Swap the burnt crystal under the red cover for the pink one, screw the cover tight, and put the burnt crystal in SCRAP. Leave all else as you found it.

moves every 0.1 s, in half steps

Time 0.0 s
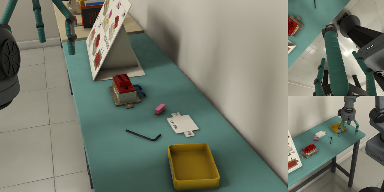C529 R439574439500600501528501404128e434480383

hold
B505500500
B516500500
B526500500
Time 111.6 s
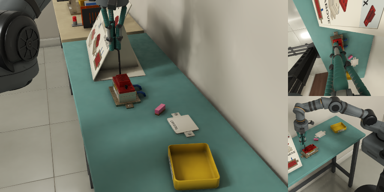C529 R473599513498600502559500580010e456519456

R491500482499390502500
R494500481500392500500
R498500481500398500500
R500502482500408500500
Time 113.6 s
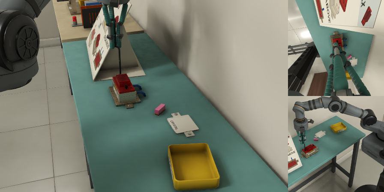C529 R474597514497600503573500569010e457519456

R515500510501610498500
R517500506501610498500
R520500501500610500500
R521500499500610500500e507508499
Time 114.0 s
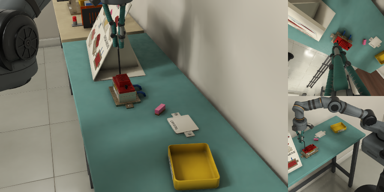C529 R478597515500600504600500492010e457519457

R519500494501608498500e508508497
R516500490501608498500
R513500487500610500500
R513500484500610500500
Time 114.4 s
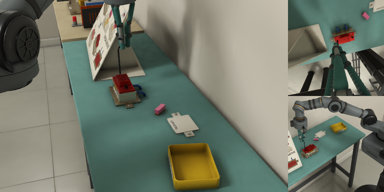C529 R481598513503600502561500421010e459520456

R508500484498610499500
R504498482498610499500
R498500481500610500500e504500488
R495500479501608498500e503500486
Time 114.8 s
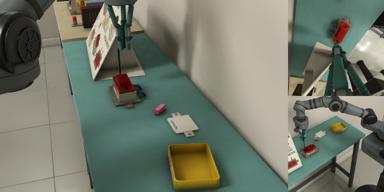C529 R481598509504600499483500401010e459520454

R494500481498608499500
R488500483500610500500
R484500487500612500500
R483498489498608499500
